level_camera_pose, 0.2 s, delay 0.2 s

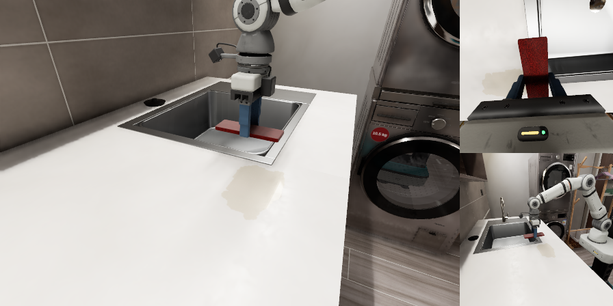R 48 214 504, 0 100 0, 43 0 90, 49. Camera 1200, 1 49 87, 100 -1 0
R512553376500600500543500590049

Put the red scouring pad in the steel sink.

R510552383500600500543500590040
